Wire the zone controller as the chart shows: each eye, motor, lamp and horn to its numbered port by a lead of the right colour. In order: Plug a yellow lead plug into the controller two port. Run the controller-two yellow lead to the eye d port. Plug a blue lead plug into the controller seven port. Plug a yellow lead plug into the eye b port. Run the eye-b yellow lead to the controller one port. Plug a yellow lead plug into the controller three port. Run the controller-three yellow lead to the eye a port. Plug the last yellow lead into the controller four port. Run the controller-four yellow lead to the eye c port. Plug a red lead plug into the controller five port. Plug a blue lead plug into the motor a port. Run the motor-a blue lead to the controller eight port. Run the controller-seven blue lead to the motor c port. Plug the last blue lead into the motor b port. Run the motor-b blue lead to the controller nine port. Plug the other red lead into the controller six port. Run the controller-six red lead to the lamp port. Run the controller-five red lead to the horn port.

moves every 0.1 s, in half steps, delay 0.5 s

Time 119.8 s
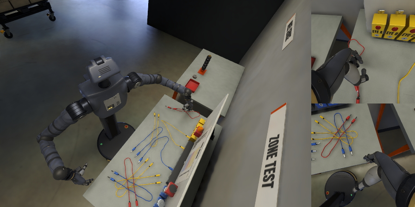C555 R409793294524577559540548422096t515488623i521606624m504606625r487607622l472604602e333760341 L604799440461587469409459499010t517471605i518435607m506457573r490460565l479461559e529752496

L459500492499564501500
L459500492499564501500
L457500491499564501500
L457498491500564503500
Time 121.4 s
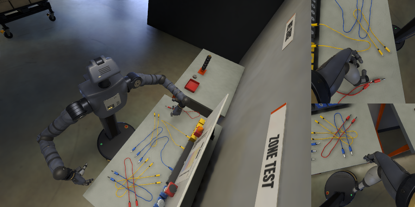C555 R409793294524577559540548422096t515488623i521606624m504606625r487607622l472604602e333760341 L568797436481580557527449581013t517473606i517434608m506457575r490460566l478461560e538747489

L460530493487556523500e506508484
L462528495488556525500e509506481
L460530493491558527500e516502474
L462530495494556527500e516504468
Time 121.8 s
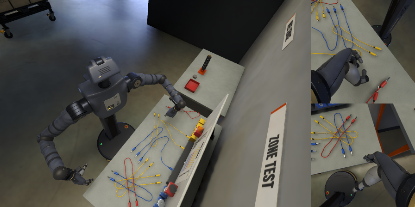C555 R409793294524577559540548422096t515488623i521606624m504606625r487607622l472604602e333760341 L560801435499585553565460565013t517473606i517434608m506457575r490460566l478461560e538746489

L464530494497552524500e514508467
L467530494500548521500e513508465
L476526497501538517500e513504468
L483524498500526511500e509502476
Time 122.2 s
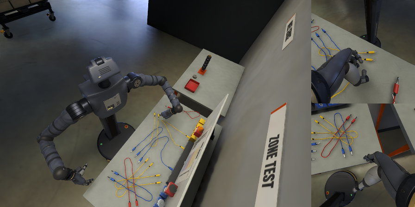C555 R409793294524577559540548422096t515488623i521606624m504606625r487607622l472604602e333760341 L552808433505590544592478534013t517473606i517434608m506457575r490460566l478461560e539748486

L490518499502514507500e506500484
L496512499e505498491
hold
hold
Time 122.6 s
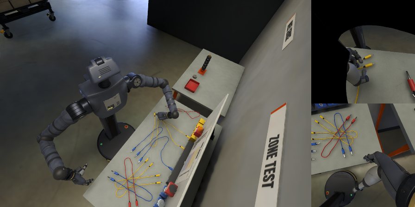C555 R409793294524577559540548422096t515488623i521606624m504606625r487607622l472604602e333760341 L544814432505591541600496497013t517473606i517434608m506457575r490460566l478461560e542749479

hold
L500498508501500493500t499508501i499491500
L501498517502498483500t498513505i497483507
L503496527506498473500t498516513i498478517
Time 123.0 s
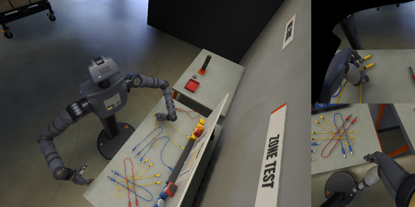C555 R409794294524577559540548422096t515488623i521606624m504606625r487607622l472604602e333760341 L542818432505591541599500488013t517473606i517434608m506457575r490460566l478461560e544749475

L504494531506498467500t501517516i499485515
L504494525505500474500t503512512
L502496515504500484500t500505505i500499502
L500500506501500493500t499500501i500500501
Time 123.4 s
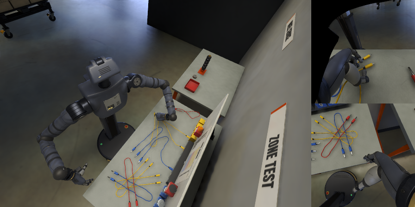C555 R409793294524577559540548422096t515488623i521606624m504606625r487607622l472604602e333760341 L543817433508591541599496488019t516477607i517429608m506457575r490460566l478461560e544749476

L500500503t499501500
hold
Lt499501500
hold
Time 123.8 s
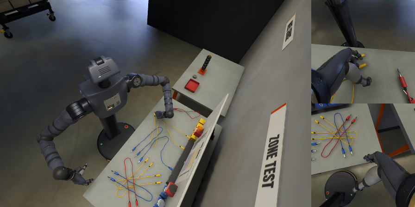C555 R409793294524577559540548422096t515488623i521606624m504606625r487607622l472604602e333760341 L544816438525586545597478488048t517496623i515410625m506457575r490460566l478461560e544744482

hold
hold
hold
L500504500
L500510500
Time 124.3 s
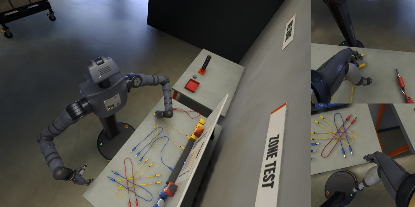C555 R409793294524577559540548422096t515488623i521606624m504606625r487607622l472604602e333760341 L544816439527585545596476488048t516497624i515410625m506457575r490460566l478461560e544743482

L500520500
L500526500
L494522500
L490514499
L483506498
L477502498
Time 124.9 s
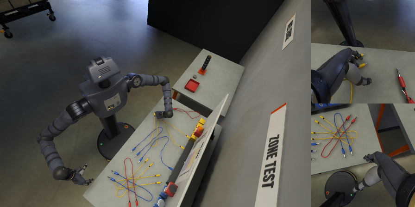C555 R409793294524577559540548422096t515488623i521606624m504606625r487607622l472604602e333760341 L544818439527585545596476488048t515497624i515410625m506457575r490460566l478461560e544744482

L474502498i499497499
L473500500i499496499
L477488501i499495499
L486476501
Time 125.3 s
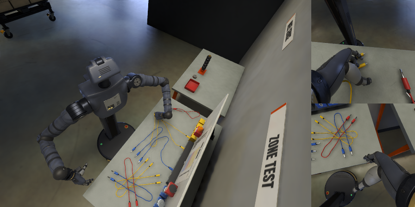C555 R409793294524577559540548422096t515488623i521606624m504606625r487607622l472604602e333760341 L543822439527585545596476488047t515496624i515412626m506457575r490460566l478461560e543746481

L497470500i500499500
L503474500i500501500
L504484498
L503494500
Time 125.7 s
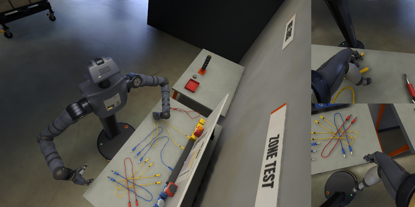C555 R409793294524577559540548422096t515488623i521606624m504606625r487607622l472604602e333760341 L538821438527585545596476488048t515496624i515411625m506457575r490460566l478461560e542747482

hold
hold
L501500499500500503500t501497497i501508491
L504502496500498506500t501490490i501513483
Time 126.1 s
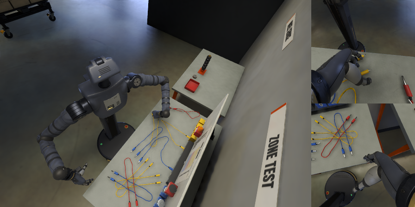C555 R409793294524577559540548422096t515488623i521606624m504606625r487607622l472604602e333760341 L537816438527585545596476488049t515496624i515409625m506457575r490460566l478461560e543744483

L511504491499498510500t501489483i501511484
L515504487498496514500t500491486i501509492
L519504482497496519500t500491491i501510498
L520506481494496522500t501491498i501505500
L519506482495496520500t501495499i501505499
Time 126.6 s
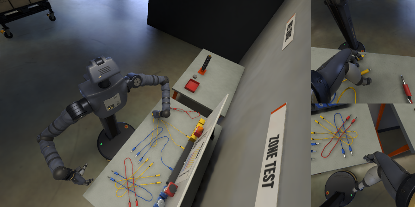C555 R409793294524577559540548422096t515488623i521606624m504606625r487607622l472604602e333760341 L537816438526585545597476489046t515495624i515412623m506457575r490460566l478461560e543744483

L516504485496496516500i500503500
L512502490498498511500i500503500
L505502494498498509500t500499500
Lt500496500
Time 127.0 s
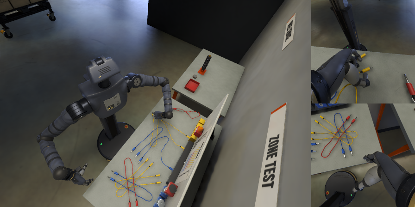C555 R409793294524577559540548422096t515488623i521606624m504606625r487607622l472604602e333760341 L540816435516588544599486491025t516482607i517428608m506457575r490460566l478461560e543746480

L500500500t500499500i500501500
Lt500498499i501504499m500500499r500500499l500500499
Lt500498500i500501500r499500500
L500502500i500502499
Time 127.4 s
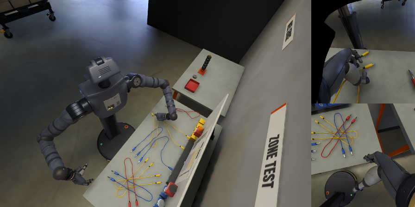C555 R409793294524577559540548422096t515488623i521606624m504606625r487607622l472604602e333760341 L543817432504591542600498494017t517477606i517433608m506457575r490460566l478461560e544749476

L497508506i499498500r500500501l501500500
L491518513499502499500m500500501
L487528520
L485534522
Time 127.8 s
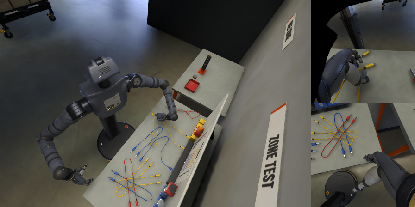C555 R409793294524577559540548422096t515488623i521606624m504606625r487607622l472604602e333760341 L543818432502591541600500495015t517475606i517434608m506457574r490460566l478461560e544749476

L489536515
L495532506
L499524501
L500516500
